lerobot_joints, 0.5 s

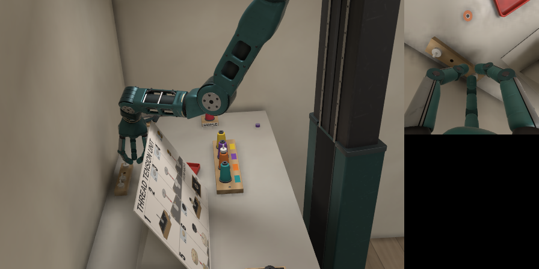R joints 31 22 67 -32 -67 -113, 461 -276 91, 8 4 -100, -3 100 4, 13, tips 0 -15 153, 13 8 153, -13 8 153. Torso joints 835. Base. Camera 426 949 822, -14 -87 -48, -98 19 -6
{"j1.pos": 30.8, "j2.pos": 21.6, "j3.pos": 67.2, "j4.pos": -31.7, "j5.pos": -66.6, "j6.pos": -113.5, "grip.pos": 9, "thumb_x.pos": 0.0, "thumb_y.pos": -14.8, "thumb_z.pos": 152.7, "index_x.pos": 13.0, "index_y.pos": 7.5, "index_z.pos": 152.8, "middle_x.pos": -13.1, "middle_y.pos": 7.6, "middle_z.pos": 152.5, "t1.pos": 834.5, "forward.pos": 0.0, "left.pos": 0.0, "turn_left.pos": 0.0}

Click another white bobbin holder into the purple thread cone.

{"j1.pos": 29.1, "j2.pos": 28.2, "j3.pos": 52.8, "j4.pos": -33.6, "j5.pos": -59.0, "j6.pos": -108.6, "grip.pos": 9, "thumb_x.pos": 0.0, "thumb_y.pos": -14.7, "thumb_z.pos": 152.8, "index_x.pos": 12.8, "index_y.pos": 7.8, "index_z.pos": 152.8, "middle_x.pos": -13.4, "middle_y.pos": 7.6, "middle_z.pos": 152.7, "t1.pos": 834.5, "forward.pos": 0.0, "left.pos": 0.0, "turn_left.pos": 0.0}
